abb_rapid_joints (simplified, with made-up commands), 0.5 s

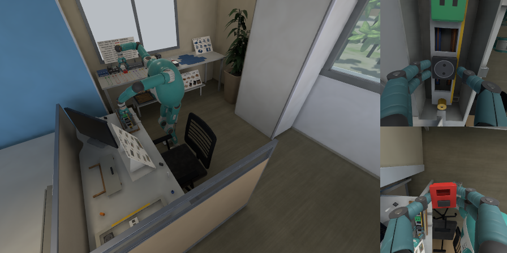R joints 99 117 -70 127 -64 97 29, 278 -402 1110, 0 -1 -100, -100 -9 0, 42, tips 0 -30 145, 12 29 146, -12 29 146. L joints 100 38 -112 84 -79 53 -120, 497 111 805, 2 0 -100, -100 3 -2, 50, tips 0 34 145, 12 -33 147, -12 -33 147. Torso joints 478. Base. Camera 643 1539 1815, -40 -63 -66, -83 56 -3
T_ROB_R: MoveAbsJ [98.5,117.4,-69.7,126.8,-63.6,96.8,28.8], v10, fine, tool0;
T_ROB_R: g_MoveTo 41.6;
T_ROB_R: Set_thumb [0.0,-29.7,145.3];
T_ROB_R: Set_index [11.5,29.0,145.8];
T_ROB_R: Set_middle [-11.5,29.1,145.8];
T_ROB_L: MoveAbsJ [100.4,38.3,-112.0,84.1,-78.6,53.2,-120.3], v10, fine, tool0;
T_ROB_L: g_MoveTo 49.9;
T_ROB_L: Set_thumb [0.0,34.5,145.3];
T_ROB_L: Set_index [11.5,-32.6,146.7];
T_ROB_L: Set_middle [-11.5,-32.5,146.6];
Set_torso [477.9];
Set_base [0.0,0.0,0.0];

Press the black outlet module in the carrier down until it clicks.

T_ROB_R: MoveAbsJ [96.1,110.6,-70.2,128.7,-66.5,92.3,39.7], v60, fine, tool0;
T_ROB_R: g_MoveTo 26.7;
T_ROB_R: Set_thumb [0.0,-0.7,135.4];
T_ROB_R: Set_index [11.5,6.1,138.4];
T_ROB_R: Set_middle [-11.5,6.2,138.5];
T_ROB_L: MoveAbsJ [104.7,41.9,-110.7,88.9,-76.8,56.4,-117.1], v60, fine, tool0;
T_ROB_L: g_MoveTo 51.1;
T_ROB_L: Set_thumb [0.0,34.7,145.3];
T_ROB_L: Set_index [11.5,-33.7,146.7];
T_ROB_L: Set_middle [-11.5,-33.8,146.6];
Set_base [0.1,-0.1,0.0];
